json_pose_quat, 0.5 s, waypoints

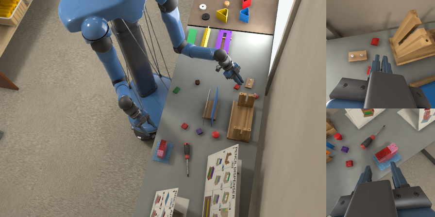R 504 -250 168, 66 17 -73, 25 -97 1, 50. L 558 366 117, 65 20 -73, 29 -96 0, 9. Base. Camera 1211 -407 1779, -43 16 -89, 57 81 -13
{"right": {"position": [0.504, -0.250, 0.168], "rotation": [0.044, -0.923, -0.120, -0.362], "gripper": 0.050}, "left": {"position": [0.558, 0.366, 0.117], "rotation": [0.056, -0.920, -0.138, -0.363], "gripper": 0.009}, "base": [0.000, 0.000, 0.000]}

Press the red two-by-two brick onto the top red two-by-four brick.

{"right": {"position": [0.519, -0.075, 0.074], "rotation": [0.051, -0.922, -0.131, -0.361]}}
